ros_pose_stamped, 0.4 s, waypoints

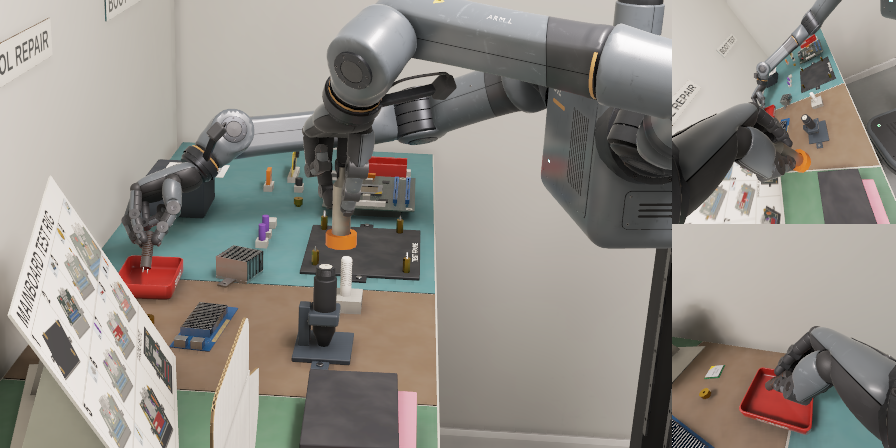R 726 -182 76, 11 66 -75, 98 -18 -1, 5, tips 16 35 123, 24 55 125, 6 59 124, -13 42 57. L 468 239 280, 0 0 -100, -26 97 0, 12, tips 16 -32 123, 25 -61 125, 6 -60 124, -14 -43 56. Base. Camera 601 1472 696, -9 -94 -34, -100 9 3
right_pose: {position: {x: 0.7256, y: -0.1825, z: 0.0760}, orientation: {x: -0.718, y: -0.599, z: -0.270, w: 0.232}}
right_gripper: {position: 0.0047}
right_thumb: {thumb_x: 0.0165, thumb_y: 0.0353, thumb_z: 0.1226}
right_index: {index_x: 0.0242, index_y: 0.0545, index_z: 0.1246}
right_middle: {middle_x: 0.0056, middle_y: 0.0585, middle_z: 0.1245}
right_ring: {ring_x: -0.0135, ring_y: 0.0422, ring_z: 0.0567}
left_pose: {position: {x: 0.4684, y: 0.2389, z: 0.2803}, orientation: {x: -0.130, y: 0.992, z: -0.002, w: 0.001}}
left_gripper: {position: 0.0122}
left_thumb: {thumb_x: 0.0165, thumb_y: -0.0320, thumb_z: 0.1234}
left_index: {index_x: 0.0248, index_y: -0.0609, index_z: 0.1246}
left_middle: {middle_x: 0.0056, middle_y: -0.0604, middle_z: 0.1245}
left_ring: {ring_x: -0.0136, ring_y: -0.0431, ring_z: 0.0560}
base: {forward: 0.0000, left: 0.0000, turn_left: 0.000}

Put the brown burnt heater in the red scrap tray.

right_pose: {position: {x: 0.7268, y: -0.1784, z: 0.0506}, orientation: {x: -0.718, y: -0.598, z: -0.271, w: 0.231}}
right_gripper: {position: 0.0000}
right_thumb: {thumb_x: 0.0229, thumb_y: 0.0745, thumb_z: 0.1000}
right_index: {index_x: 0.0222, index_y: 0.0323, index_z: 0.1133}
right_middle: {middle_x: 0.0056, middle_y: 0.0365, middle_z: 0.1115}
right_ring: {ring_x: -0.0135, ring_y: 0.0430, ring_z: 0.0567}
left_pose: {position: {x: 0.4681, y: 0.2388, z: 0.2805}, orientation: {x: -0.130, y: 0.992, z: -0.002, w: 0.001}}
left_gripper: {position: 0.0005}
left_thumb: {thumb_x: 0.0191, thumb_y: -0.0560, thumb_z: 0.1145}
left_index: {index_x: 0.0238, index_y: -0.0463, index_z: 0.1189}
left_middle: {middle_x: 0.0056, middle_y: -0.0477, middle_z: 0.1183}
left_ring: {ring_x: -0.0135, ring_y: -0.0432, ring_z: 0.0559}
base: {forward: -0.0001, left: 0.0000, turn_left: 0.000}
